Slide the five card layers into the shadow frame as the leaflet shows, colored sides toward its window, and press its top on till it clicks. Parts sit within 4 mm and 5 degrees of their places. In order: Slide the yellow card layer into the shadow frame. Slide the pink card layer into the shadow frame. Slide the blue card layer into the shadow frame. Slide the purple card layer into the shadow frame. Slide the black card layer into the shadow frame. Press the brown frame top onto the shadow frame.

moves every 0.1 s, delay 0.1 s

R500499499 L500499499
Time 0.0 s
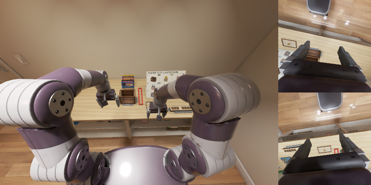C547 R529641326501600500400501494094e541534280 L454625337501600500400501493094e452534276

R500497499 L500498499
R500493499e500494500 L500493499e500494500
R500487499e500487501 L500486499e500486500
R500481499e500481501 L500480499e500481500
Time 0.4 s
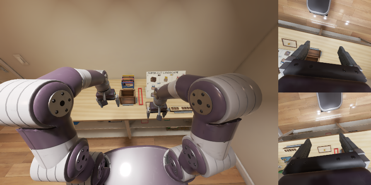C547 R529641326501600499400501494094e541534279 L454624337501600500400501493094e452534276

R500476499e501479498 L501476499e500479499
R500474499e501478497 L501474499e500478498
R500475499e500478498 L500476498e500478499
R500478499e500478500 L500478499e500479500
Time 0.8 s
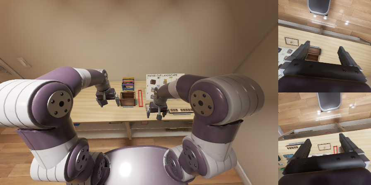C547 R529640326501600500400501494094e541534278 L454623337501600500400501493094e452533276

R500479499e500479501 L500479499e500479500
R501479499e500479501 L500479500e500479500
R501479499e500479500 L500478499e500479500
R500477499e500479500 L500477499e500477500
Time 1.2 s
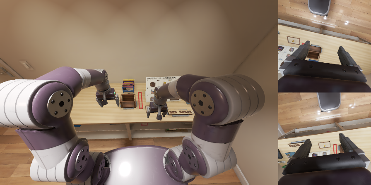C547 R529640326501600500400501494094e541534278 L454623337501600500400501493094e452533276

R500476499e500478499 L500476499e500477500
R500477499e500477500 L500477499e500478500
R500479499e500478501 L500479499e500479500
R500480499e500479501 L500479499e500480500
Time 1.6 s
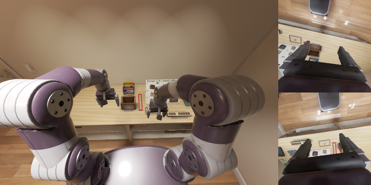C547 R529640326501600500400501494094e541534278 L454623337501600500400501493094e452533276

R500479499e500479501 L500479499e500480500
R500481499e499479502 L500481499e500480501
R500487499e499483505 L501487499e500483503
R500494499 L501494499e500491502
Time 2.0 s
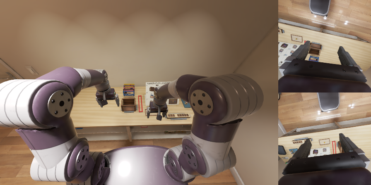C547 R529641326501600499400501494094e541534280 L454624337501600500400501493094e452534276

L500498499
hold
hold
hold
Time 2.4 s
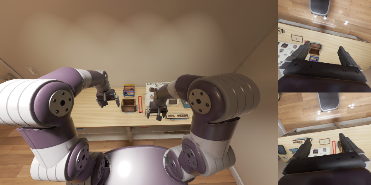C547 R529641326501600499400501494094e541534280 L454625337501600500400501493094e452534276

B500501499
B500503494
B500506486
B501511477
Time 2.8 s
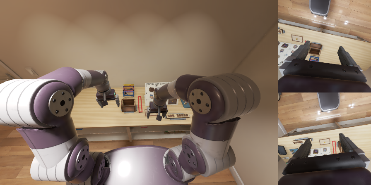C547 R529641326501600500400500494094e540534280 L454625337501600500400501493094e452534276

B501515469
B501518461
B502522453
B502526446
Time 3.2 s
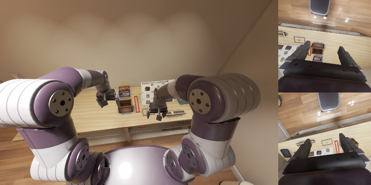C547 R529641326500600500400500494094e541534280 L454625337501600500400501493094e452534276

B502528440
B503531434
B504533429
B504535425
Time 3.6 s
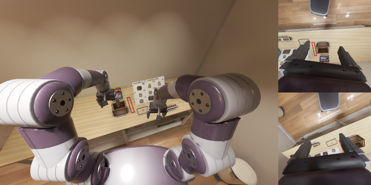C547 R529641326500600500400500494094e541534280 L454625337501600500400501493094e452534277

B504537422
B504538419
B504538418
B504539417
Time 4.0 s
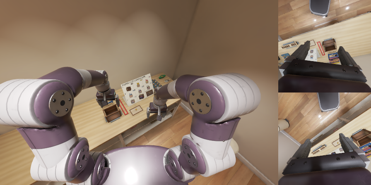C547 R529641326501600500400501494094e541534280 L454625337501600500400501493094e452534277

B504539417
B504538418
B504537420
B504536423
